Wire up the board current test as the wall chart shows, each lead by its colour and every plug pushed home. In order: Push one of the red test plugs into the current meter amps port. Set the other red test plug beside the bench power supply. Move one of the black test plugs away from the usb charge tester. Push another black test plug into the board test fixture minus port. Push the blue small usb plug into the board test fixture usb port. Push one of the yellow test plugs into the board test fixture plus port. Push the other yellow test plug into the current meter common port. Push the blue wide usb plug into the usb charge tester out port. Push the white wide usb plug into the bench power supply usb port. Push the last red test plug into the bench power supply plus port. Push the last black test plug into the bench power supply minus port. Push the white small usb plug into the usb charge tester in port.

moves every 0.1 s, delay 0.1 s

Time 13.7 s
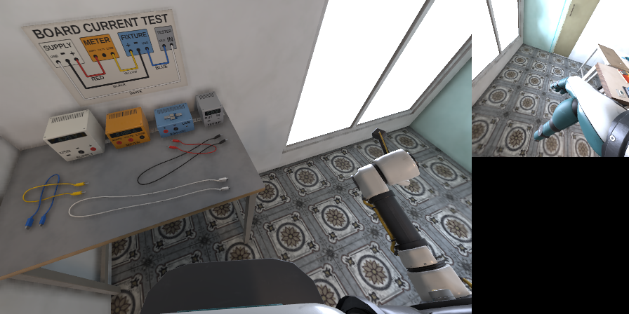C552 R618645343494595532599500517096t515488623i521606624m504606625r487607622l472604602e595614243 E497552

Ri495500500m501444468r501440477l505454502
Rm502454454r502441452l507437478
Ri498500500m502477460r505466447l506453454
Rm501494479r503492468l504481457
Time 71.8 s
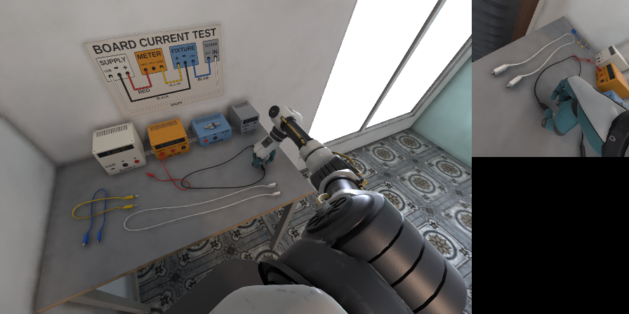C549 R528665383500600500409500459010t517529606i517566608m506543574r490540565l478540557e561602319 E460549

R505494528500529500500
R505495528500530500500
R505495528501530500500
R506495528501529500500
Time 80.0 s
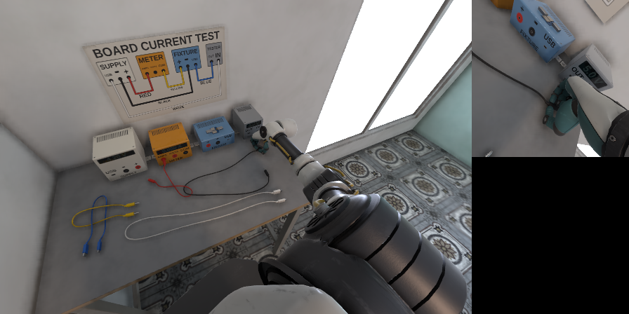C549 R526673410500600500437500578000t518534605i519556606m506543572r490540564l479540557e556610314 E460549

R499497499t501508497m500500497l500500498
R499494499m500500497r500500497l500500498
R499486497500498500500m500500497r500500497l500500498
R498476494500495500500
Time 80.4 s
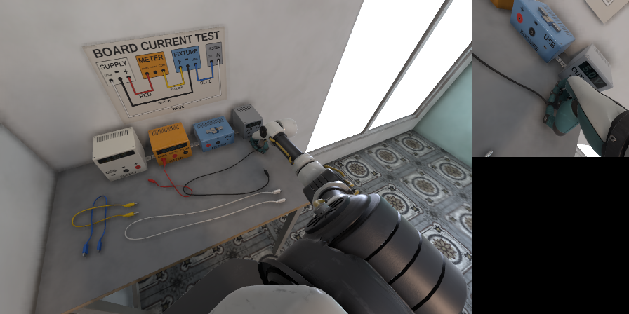C549 R525672410500600500437500578000t518535605i521556607m506543568r490540561l479540555e556610314 E460549

R496476488500488500500m500500497r500501497l500501498
R492485479500478500500
R490495473500471500500
R490499471500468500500m500501498r499501499l500501498
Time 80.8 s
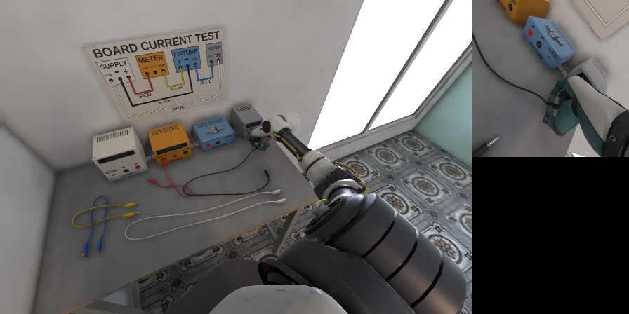C549 R524665405500600500425500566000t518535605i521556607m506543565r491541557l479541552e563607314 E460549

R489500470500467501500
R489499470499468501500
R489499471499468500500i500491495m500501499r500501499
R489499471500468500500
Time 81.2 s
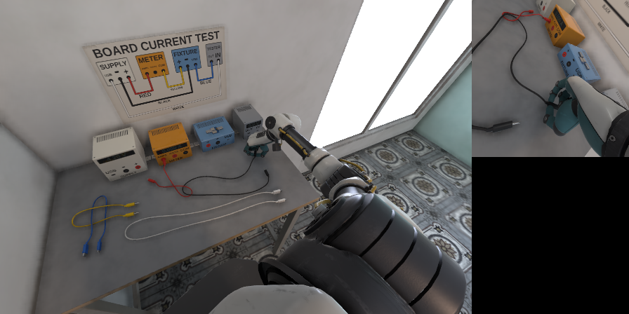C549 R520666393500600501404500526000t518535605i521556607m506544563r490542556l478542551e566605314 E460549

R488499470500467500500
R489499470499467500500
R489499471499468500500
R489499472499469500500
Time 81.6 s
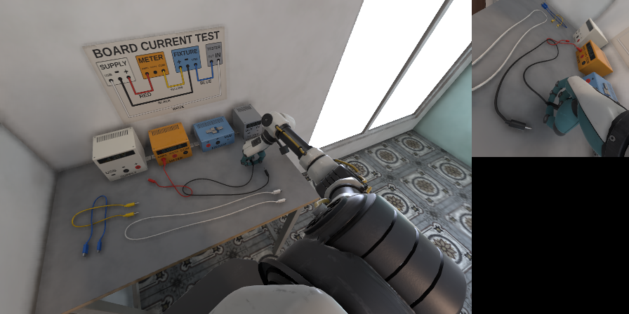C549 R515666382500600501402500481000t518535606i521556607m506545562r490543556l478542550e562606314 E460549

R490500476499473500500
R492503482499480500500
R496506489500489500500
R498509493500495500500
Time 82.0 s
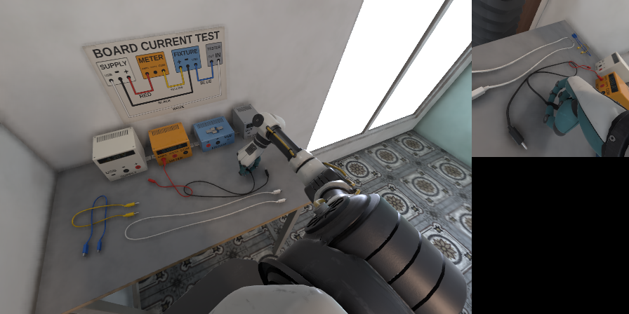C549 R512667373500600500416500446000t518535606i521556607m506545562r490543556l478542550e556610314 E460549

R499510497500498500500t503508496
R499510498
R499507499
R500502499500500499500
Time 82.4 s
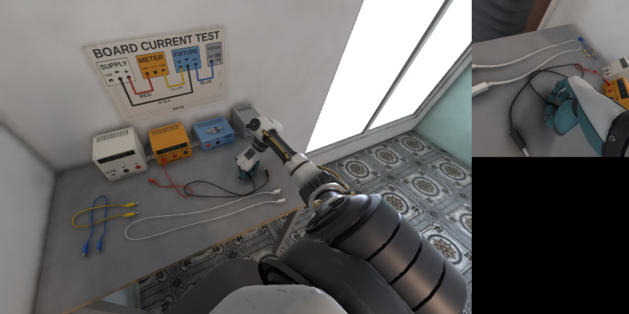C549 R511671371499600500419500442001t519535606i521556607m506545562r490543556l478542550e553612314 E460549

R500499499
hold
hold
Rt501506497i500493496
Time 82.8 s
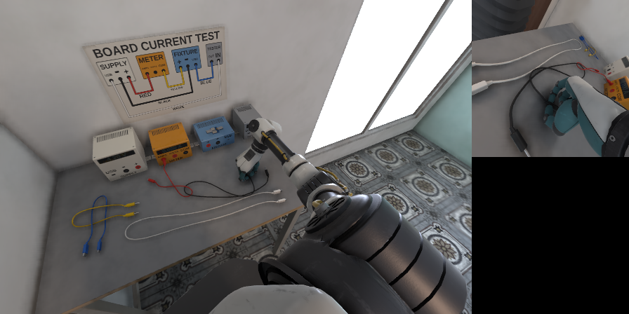C549 R511672371500600500419500442001t519535606i521556607m506545562r490543556l478542550e553612314 E460549

Rt500502499i500498499
Rt500499500i500501500
Rt500497500i500503500
Rt500495500i500505500
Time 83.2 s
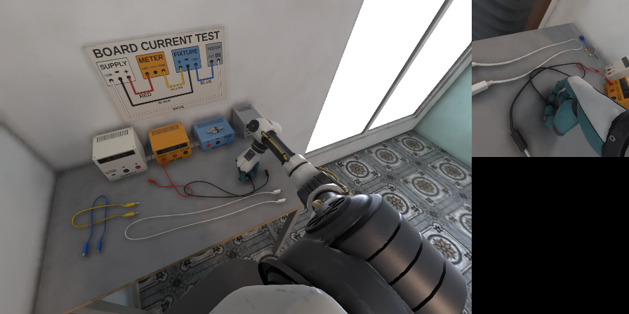C549 R511672371500600500419500442002t519534606i521557607m506545562r490543556l478542550e553612314 E460549

Rt499493501i499508500m500499505r500500503l500498504
Rt499497501i498506501m500498507r500499504l500499503
Rm500499508r500498507l501498506
R499495499t499501500i498500500m500500506r500499504l500499502
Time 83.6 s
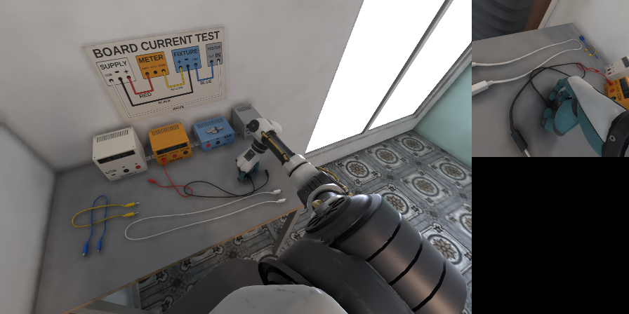C549 R511673371500600500419500442012t518528607i520564607m506544566r490542558l478541553e553612314 E460549

R499482499500501499500i499500500m500500505r500500504l501498503
R500471499499504497500i499500500r500500502l501499503
R500475498497511491500r500500502l501500504
R500487497495518485500r500500502l500500502
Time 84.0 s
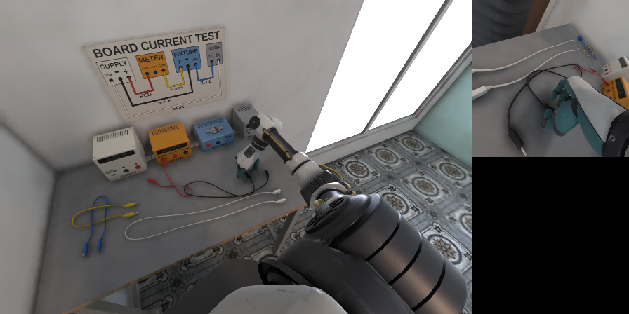C549 R511667371502600500417502444011t518529607i518565608m506543573r490541564l479539557e556611314 E460549

R499496496495523482500l500500501
R499498497496525481500r500499501
R499499497497526482500r500499501
R500499497498527482500
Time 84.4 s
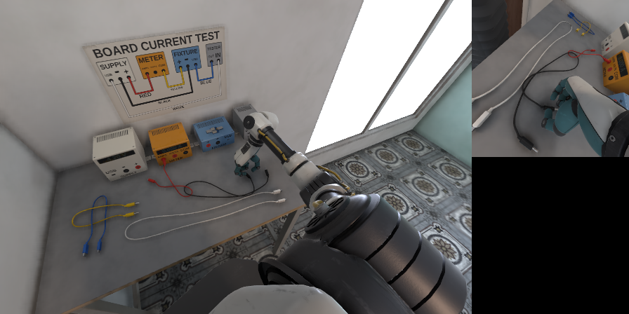C549 R512664370524597489407519470011t518529607i518565608m506543574r490541565l479539559e554612313 E460549

R501498497499527484500
R501498497500527485500
R501499497502528486500
R502499496503529486500
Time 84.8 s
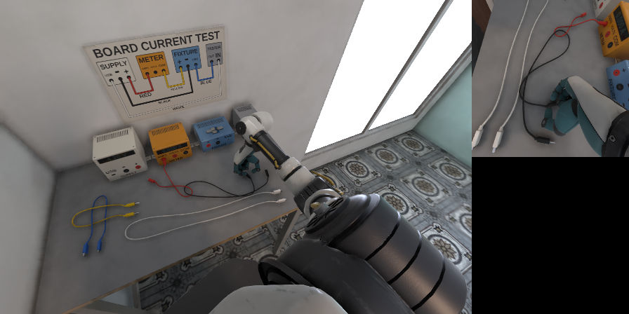C549 R513663369538589475409541505011t518529607i518565608m506543574r490540566l479539559e550615311 E460549

R502499496504529488500
R502499496505529489500
R503499496506530490500
R503498497507530491500
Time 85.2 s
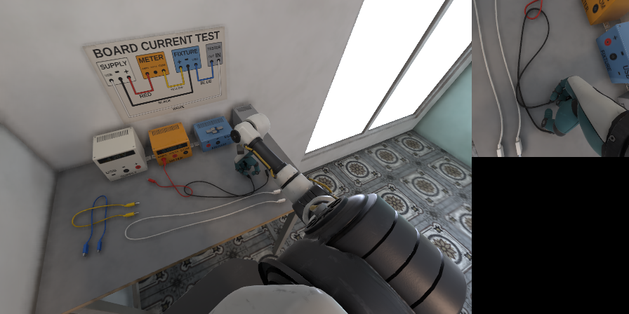C549 R514663367540583462428554543011t518529607i518565608m506543574r490540566l479539559e550619307 E460549

R503498496508530493500
R503498496509529494500
R504497495510529495500
R504497495511530496500
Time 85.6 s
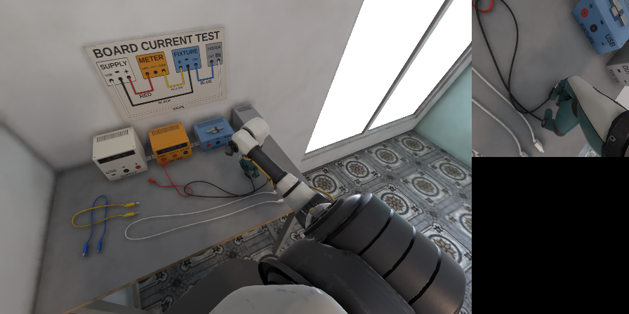C549 R515663366531584456458554573011t518529607i518565608m506543574r490540566l479539559e551621302 E460549

R504498495512530498500
R504498495512529499500
R504497495513529500500
R504497494514529501500
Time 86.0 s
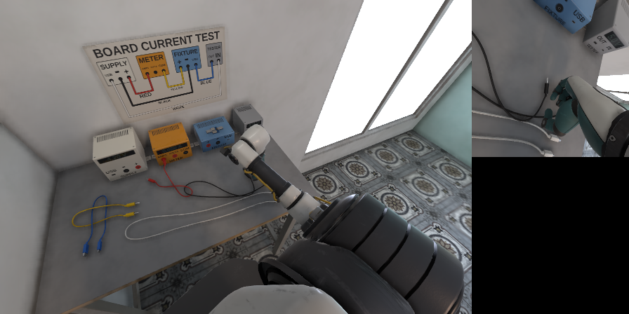C549 R517663364516590460495541591011t518529607i518565608m506543574r490540566l479539559e554623296 E460549

R504498494514528502500
R503498493514527503500
R503498493515527504500
R503498493516527505500
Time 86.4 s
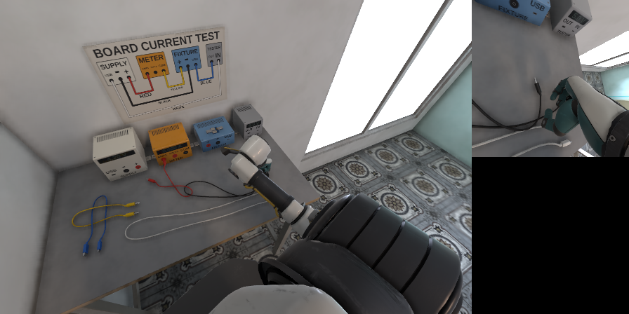C549 R518663363500597475532523592011t518529607i518565608m506543574r490540566l479539559e556626287 E460549

R503499494517526506500
R503499493518525507500
R503499493517524508500
R502499493516522508500
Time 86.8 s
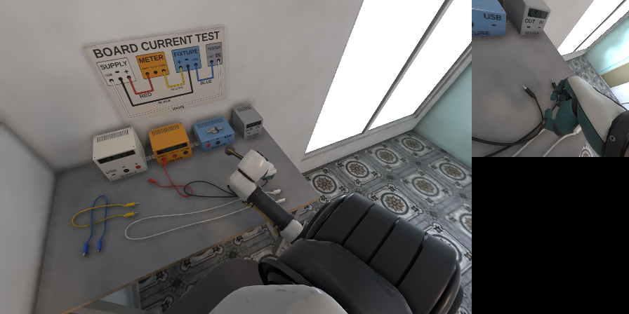C549 R519662361487599502563507577011t518529607i518565608m506543574r490540566l479539559e555629276 E460549

R501499495513517506500
R501500496510512504500
R500500498505506502500
R499499499502502501500
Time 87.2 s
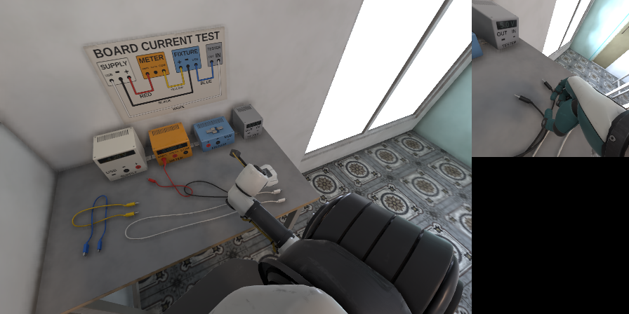C549 R520662360482595525580500560011t518529607i518565608m506543574r490540566l479539559e553631268 E460549

hold
R499499500
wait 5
R499499501
hold
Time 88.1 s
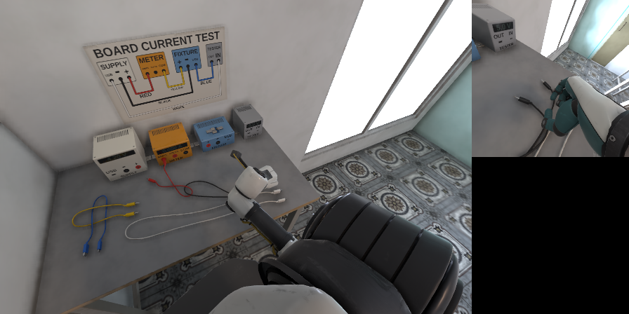C549 R520662360481595527581500558011t518529607i518565608m506543574r490540566l479539559e553631267 E460549

hold
hold
R492503508500499500500t500499500i500501500
R485508516500498500500
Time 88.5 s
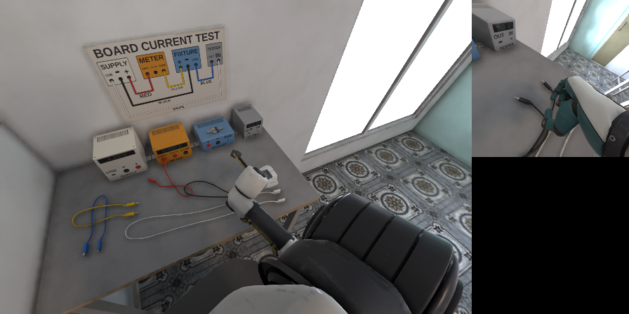C549 R520663361481595527581500558011t518529607i518565608m506543574r490540566l479539559e553631267 E460549

R481511521500497500500
R482511521500497500500
R487509516500497500500
R492508509
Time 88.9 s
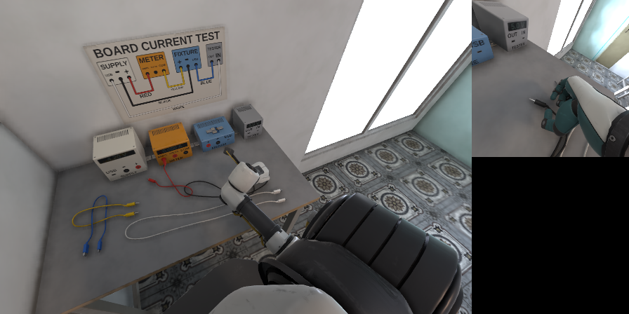C549 R513667369480595526579500561012t518528607i518566608m506543574r490540566l479539559e545633272 E460549

R496507504
R497507502
R498508501
R499508500
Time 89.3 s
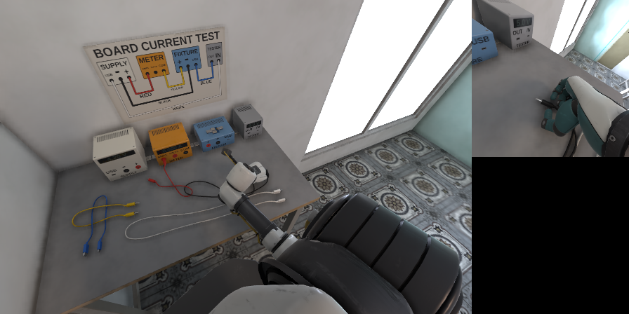C549 R512671371480595525578500562012t518528607i518566608m506543574r490540566l479539559e543633274 E460549

hold
hold
Rt500505500i500495500
hold
Ri500495500
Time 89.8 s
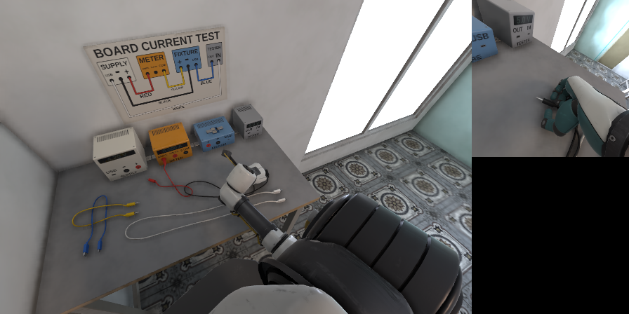C549 R512673371480594526578500562011t518528606i518565608m506543574r490540566l479539559e542633274 E460549

Ri501495500
Ri501495500
Rt500502500i501495500
R499500499t499503500i500495500
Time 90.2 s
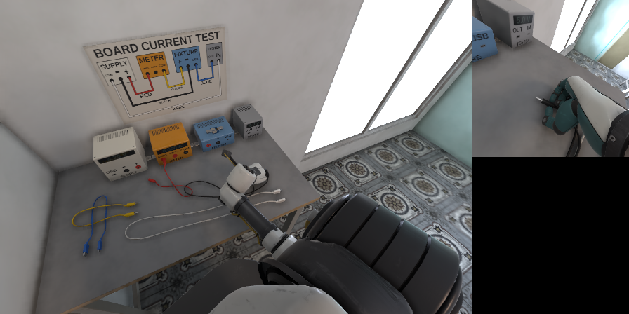C549 R512673371480594526578500562003t518533606i519559608m506543574r490540566l479539559e542633274 E460549

Rt500501499i500499499
Rt500504498i501496497m500500498r500501498l500501498
Rt501508496i502492495m500500497r500500497l501500497
Rt501509496m500500497l501500497
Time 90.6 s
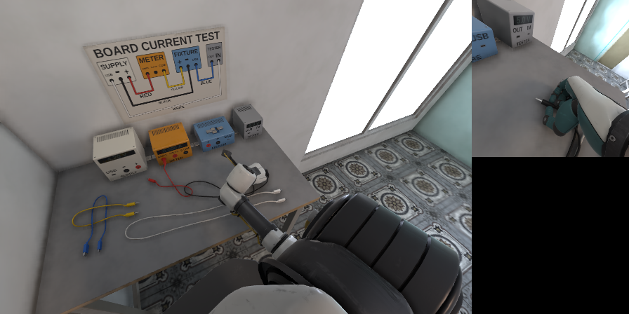C549 R512673371480595526578500562002t518534606i519557607m506543573r490540566l479539559e542633274 E460549

R499496499t501509496i501491496m500500497r500500497l501501497
R499491500t500506498i500494498m500500497r500500497l501500497
R496481502499501501500t500503499i500496499m500500497r500500497l500500498
R492473506498502503500m500500497r500500497l500500498
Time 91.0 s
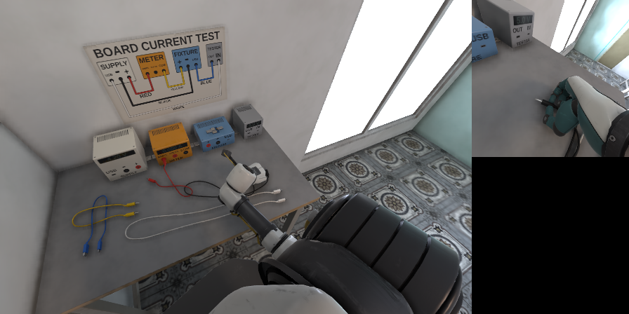C549 R512672371480595525578500562000t518535606i519556608m506544569r490540562l479540555e542633274 E460549

R484476513495505507500m500500497l500500498
R477485519491508510500t501504498m500500497r500501497l500501498
R473491523490510511500
R472492524490511512500i501495497m500501498l500501499
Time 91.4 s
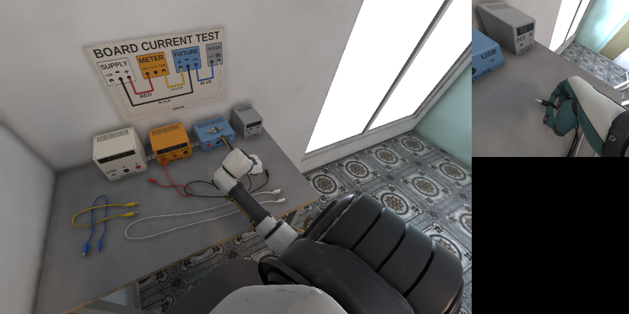C549 R506664376473594521582512556000t518534606i519556608m506544566r491540558l479540553e537632283 E460549

R471491523491511513500m500501498r499501499l500501499
R472491522492511513500t501505498
R474495522493510513500t501506497i501494496r499501499l500501499
R477499521494508511500t501507497i501493496r500501499
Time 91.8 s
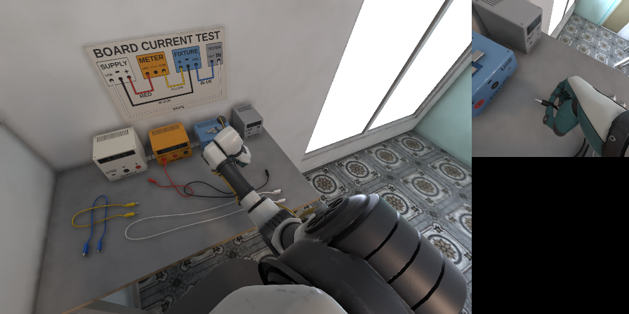C549 R494661385459590514585533540001t518534606i519556608m506545563r490541557l478541551e527627297 E460549

R483506517496505507500t501508496i501492495
R490510512t501509496i502491495r500501499
R496507506500501501500
R499501502t501510495i502490495
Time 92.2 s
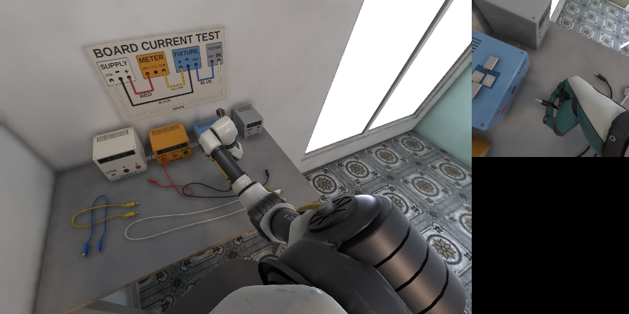C549 R486663393450586512584545531000t518535606i519556607m506545563r490542556l478542551e520622305 E460549

R500498499t501507497i501493497
Rt501504498i500496498
hold
hold
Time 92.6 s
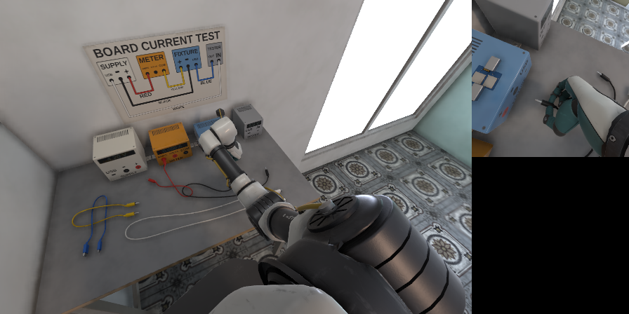C549 R486664394450586512584545530000t518535606i519556608m506545563r490543556l478542551e520622305 E460549

hold
R500498498
hold
hold
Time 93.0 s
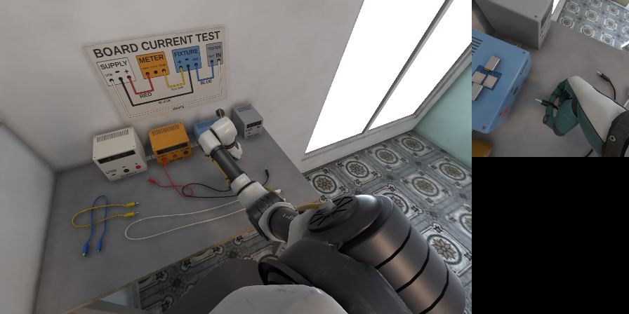C549 R486664394450586512584545530001t518535606i519556608m506545563r490543556l478542551e520622305 E460549

R500498498
hold
hold
R500498500t501507497i502493496
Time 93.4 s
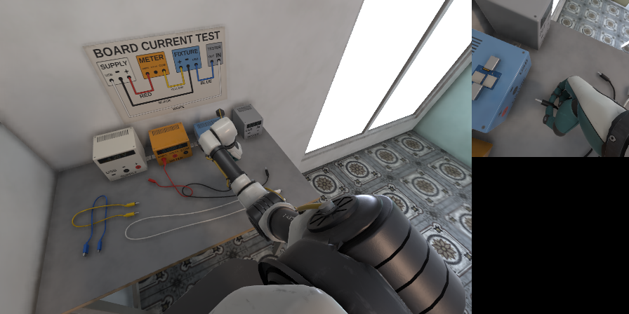C549 R486664394450586512584545530001t518535606i519556608m506545563r490543556l478542551e520622305 E460549

R499499501t501508497i502492496
R498499502
R498499502
R498498503
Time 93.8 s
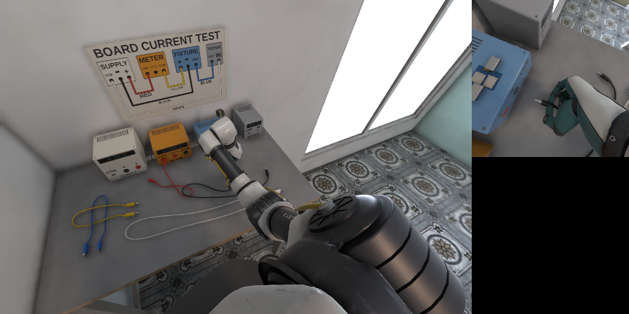C549 R486664394450586512584545530000t518535606i520556608m506545563r490543556l478542551e519622306 E460549

R499498502
R499498501
hold
hold
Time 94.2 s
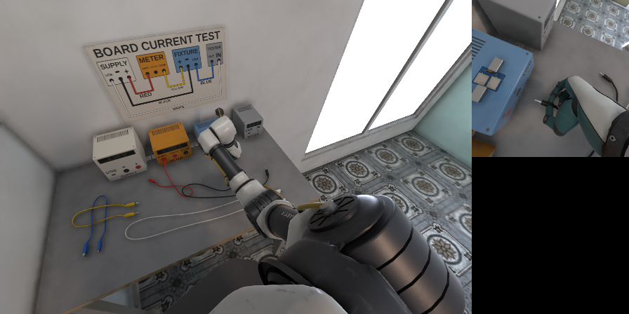C549 R485664396450586512584545530000t518535606i520556608m506545563r490543556l478542551e518621306 E460549

hold
hold
R497500508501498501500
R495501516502497501500
R495500517
